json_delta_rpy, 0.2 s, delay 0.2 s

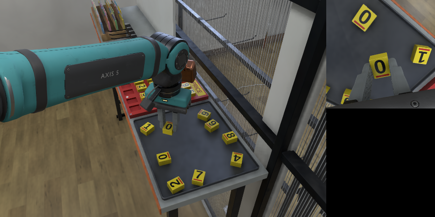R 438 450 69, 0 0 -100, -93 36 0, 27. Camera 449 -105 606, -3 76 -65, 100 1 -4

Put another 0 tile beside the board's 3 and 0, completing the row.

{"arm": {"position": {"x": -7.0, "y": 17.6, "z": 0.0}, "rotation": {"roll": 0.4, "pitch": 0.3, "yaw": 13.7}, "grip": 0.00}}
